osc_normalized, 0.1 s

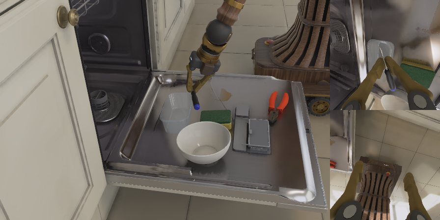R 430 10 328, 0 0 -100, 0 -100 0, 100. L 477 523 93, 37 -3 -93, -88 -34 -34, 2. Camera 337 1472 687, 20 -79 -58, -98 -20 -5

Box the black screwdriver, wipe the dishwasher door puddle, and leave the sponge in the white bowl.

[0.000, 0.000, 0.000, 0.000, 0.000, 0.000, -1.00, 0.071, 0.020, 0.001, -0.008, -0.028, 0.036, 1.00]
